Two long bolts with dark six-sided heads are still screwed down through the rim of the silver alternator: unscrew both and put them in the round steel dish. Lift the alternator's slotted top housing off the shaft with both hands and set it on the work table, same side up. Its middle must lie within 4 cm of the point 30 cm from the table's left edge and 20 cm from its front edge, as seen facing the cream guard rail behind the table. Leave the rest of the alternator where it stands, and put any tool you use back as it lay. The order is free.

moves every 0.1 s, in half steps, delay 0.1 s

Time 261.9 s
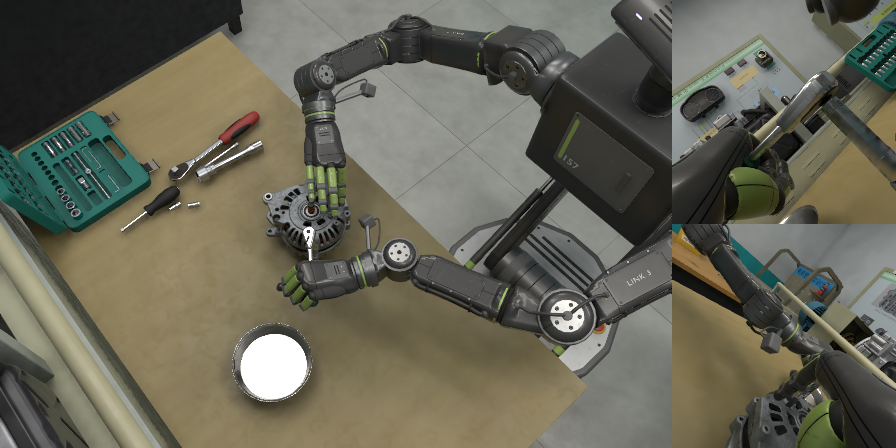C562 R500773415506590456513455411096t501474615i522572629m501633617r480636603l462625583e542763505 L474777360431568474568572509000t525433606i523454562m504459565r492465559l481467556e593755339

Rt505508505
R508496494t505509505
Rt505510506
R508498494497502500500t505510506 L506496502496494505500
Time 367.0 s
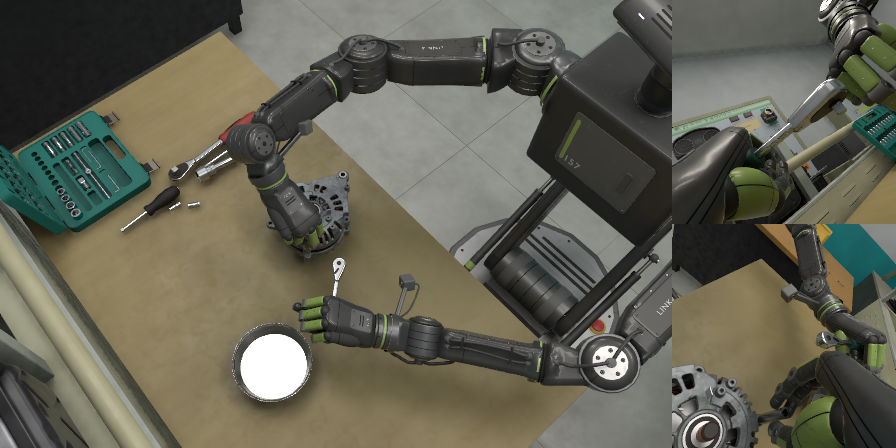C562 R484768389499600501552501415013t514532624i524561625m506560625r490543557l478541552e514730465 L479766346412546509545589492000t524433606i521455562m506460564r490461562l482466550e605754320

R507494498496604499500t501497501i500503501r500498507l500499504
R507496498496598499500t500499501r500500504
R506494499496592499500r500500504l500500502
R506494499496588499500r500500502
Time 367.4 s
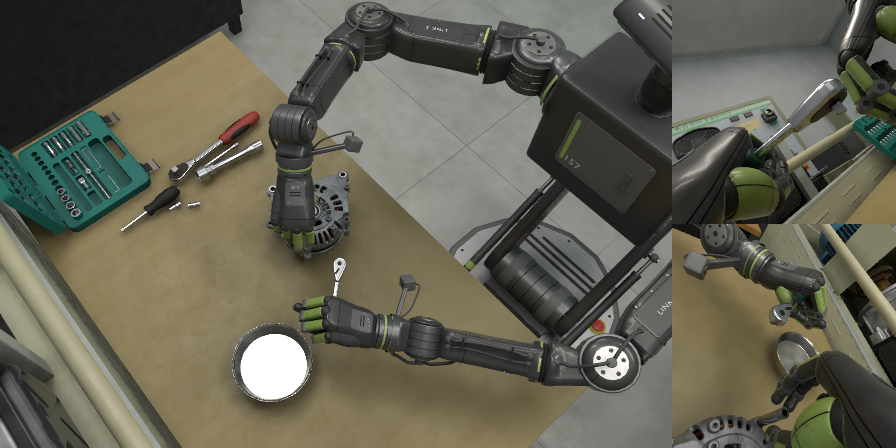C562 R485768389500600501481501402020t515529625i524564626m506565625r490541563l478540556e517729481 L479766346412546509545589492000t524433606i521455562m506460564r490461562l482466550e605754320

R506496499497588500500r500500502
R504498498498590499500m500500501r500500502l501500502
R504496498498596499500
R503496497498600499500r500499501
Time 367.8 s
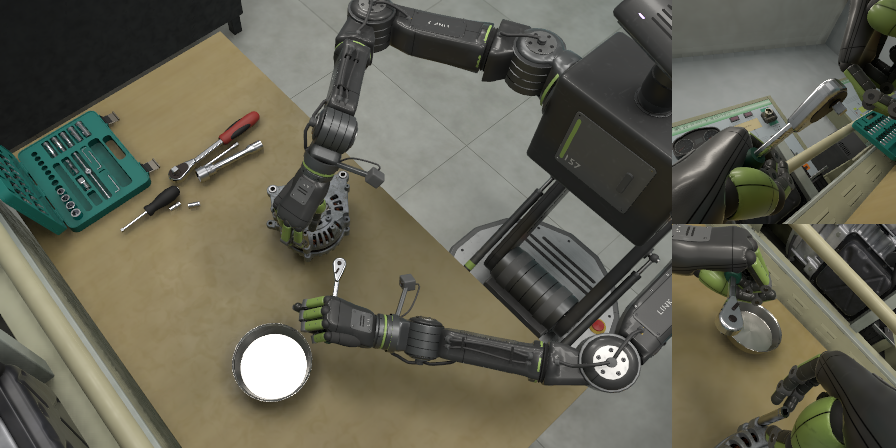C562 R485768389500600500424500435020t515529625i524564626m506565626r490541565l478540559e517727480 L479766346412546509545589492000t524433606i521455562m506460564r490461562l482466550e605754320

R503498497498604499500l500499501
R503498500498608499500e481494415
R503498500498610499500
R503498500501602498500e490494404 Le497498500
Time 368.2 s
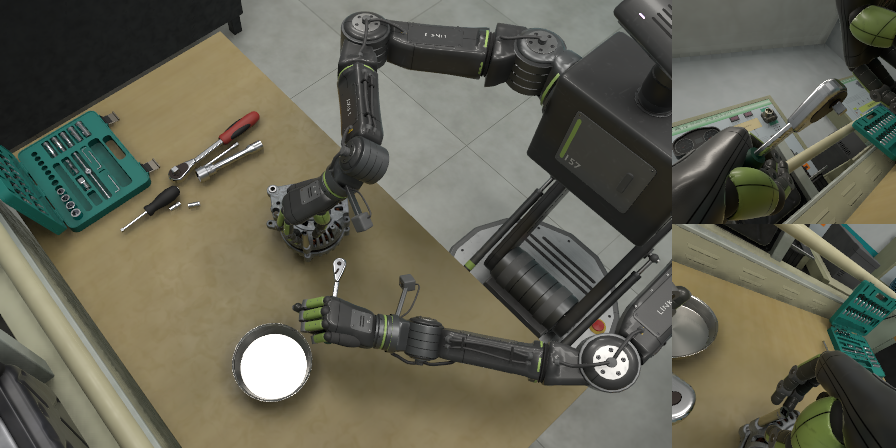C562 R485768389500600499400500508020t515529625i524564626m506565626r490540566l478539560e513726464 L479766346412546509545589492000t524433606i521455562m506460564r490461562l482466550e605754320

R503500500501564498500l501500500
R504498501503524500500
hold
hold
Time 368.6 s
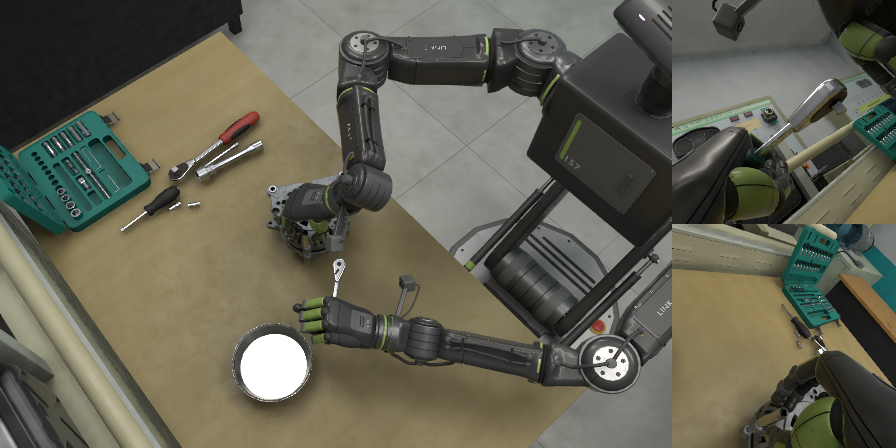C562 R485768389499600500407499536020t515529625i524564626m506565626r490540566l479539560e513726456 L479766346412546509545589492000t524433606i521455562m506460564r490461562l482466550e605754320

Rt500506500i500494500m500494500
hold
Rt500506500i500494500m500494500
R503496500t500503499i499497499m500498499
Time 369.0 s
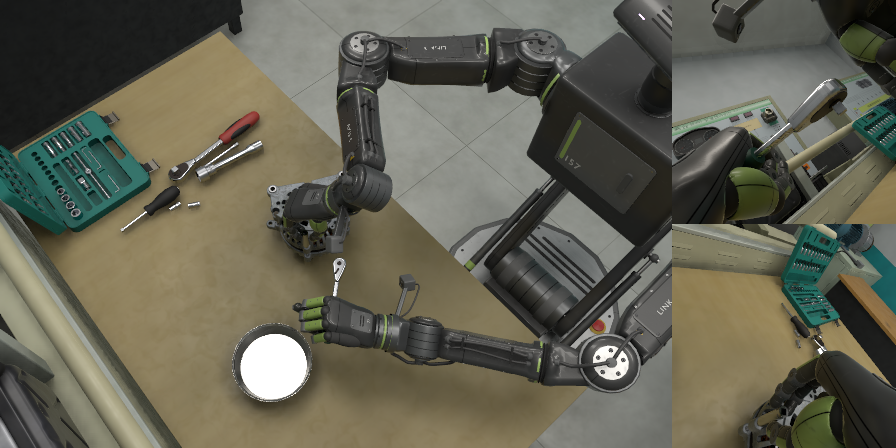C562 R485768389500600500407499535009t515535625i524558626m506559626r490540566l479539560e513726456 L479766346412546509545589492000t524433606i521455562m506460564r490461562l482466550e605754320

Rt500507498i499496499m500496498r500500499l500500499
Rt501511497i499494498m500495498r500500497l501500497
R503496500500492500500t501507498i499495499m500496499
R503496500500456500500t501505499m500498500r500500497l501500497
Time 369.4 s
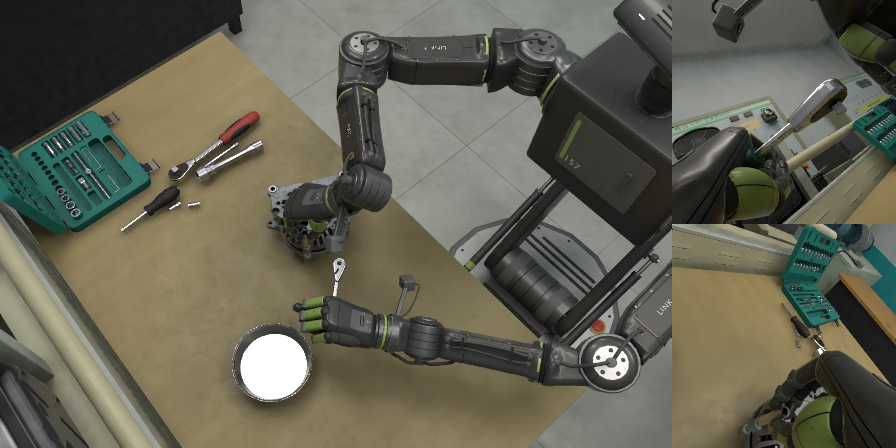C562 R485768389500600500406500533003t515538624i524557626m506555624r490540563l479539557e513726457 L479766346412546509545589492000t524433606i521455562m506460564r490461562l482466550e605754320

R503496500500416500500t501505498i499495498m500498499r500500497l501500497
R503496503502396501500m500499499e512500593
R503496503500392503500t500506498i499494498m500498499r500500497l500500498
R503496500500394503500t499508498i499493498r500501497l500501498
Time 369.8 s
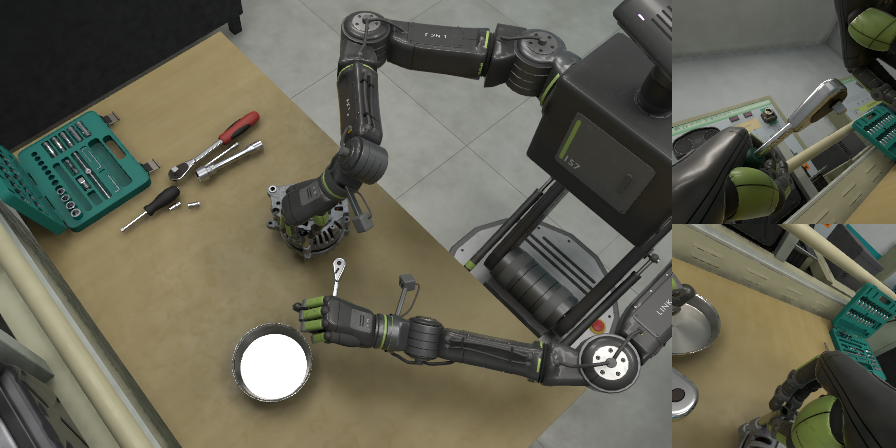C562 R485768389500600501406500466002t516538624i524557625m506554624r490540560l479539554e515726474 L479766346412546509545589492000t524433606i521455562m506460564r490461562l482466550e605754320

R503496500500398503500t499510497m500497499
R500496500499404502500r500501498l500501498
R500496500500410500500t500507498i499495499m500498500r500501498
R500496500500412500500t501504499i499496499m500499500l500501499
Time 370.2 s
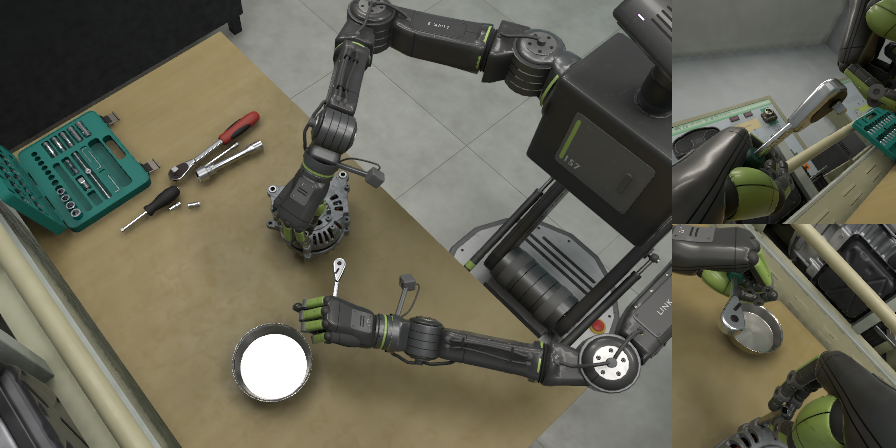C562 R485768389500600501452501412001t514539624i524556626m506555625r490541557l479540552e518728482 L479766346412546509545589492000t524433606i521455562m506460564r490461562l482466550e605754320

R500498500499414502500t502503499i499497499r500502499e494506485
R500498500499414502500t501502500i499498499m500499500r500501501l500500501
R500498500502408501500t501501500r500500503l500500502
R500500500503400503500i499498499m500501500r500499504l501499503
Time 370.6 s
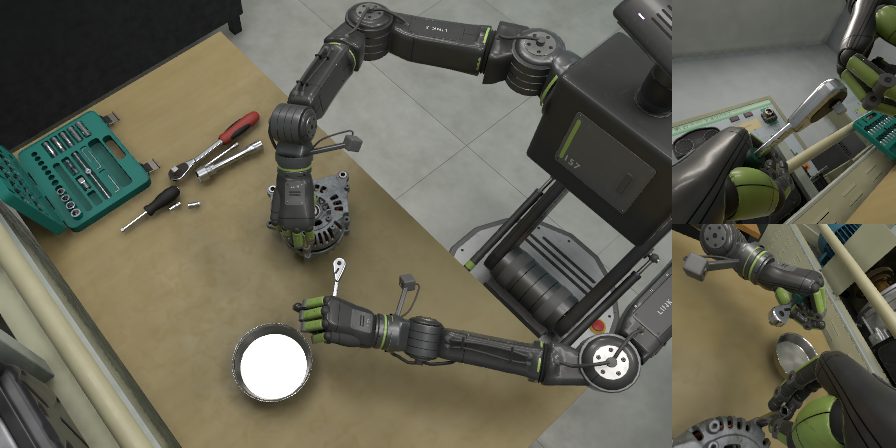C562 R484768389500600500515500401003t515537624i524556626m506555625r490542558l478541553e516730475 L479766346412546509545589492000t524433606i521455562m506460564r490461562l482466550e605754320

R501498498502396501500t500501499r500499504l501499503
R503498500502394501500l501499503
R503498500503390503500i500499500r500499502e497480368
R503500500503392503500t499504499m500499499l500500502
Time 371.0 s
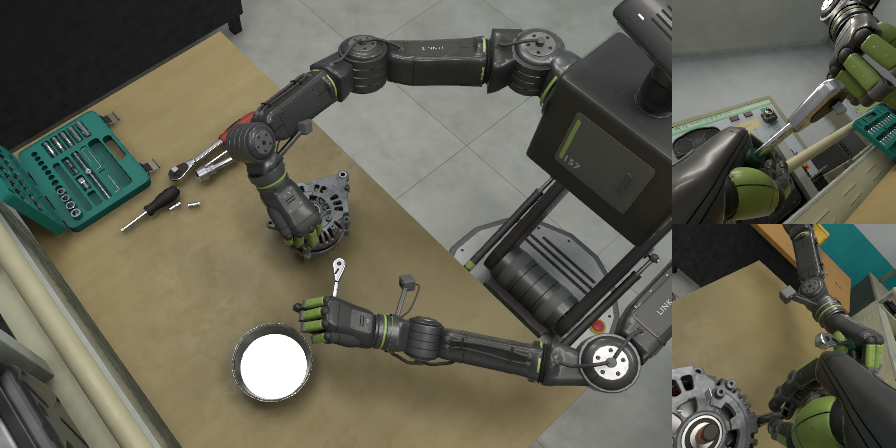C562 R484768389500600499581499441004t515537624i524556626m506556625r490541562l479539556e513729452 L479766346412546509545589492000t524433606i521455562m506460564r490461562l482466550e605754320

R506498499503422503500t500508498i499496499m500497499l500501500
R504498501504466501500t500509497i499495498m500496498r500500497l500500498
R502496504t501508498l500500498
R503498503502500501500t501504499i499497499m500497499l500500498
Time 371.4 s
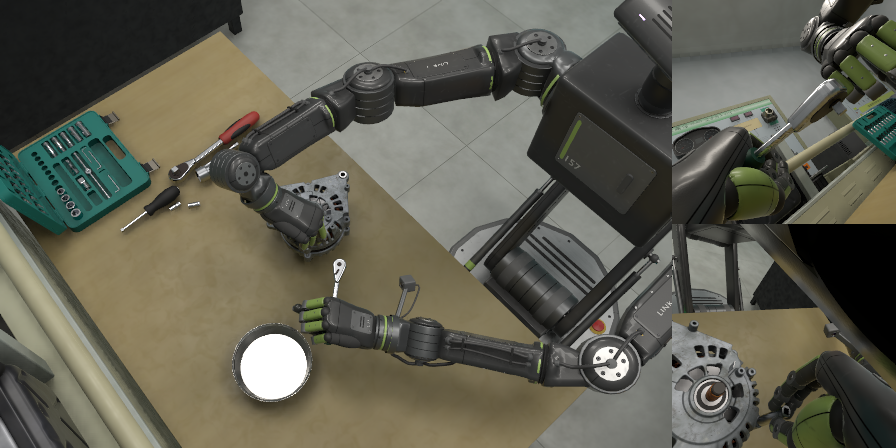C562 R484768388501600500596499473002t514539624i524555625m506556625r491540560l479540555e515726438 L479766346412546509545589492000t524433606i521455562m506460564r490461562l482466550e605754320

R504498501t502503499m500498499r499501498l500501498
Rt502502499i499498499
Rt501503499r500501500
Rm500499500l501500501
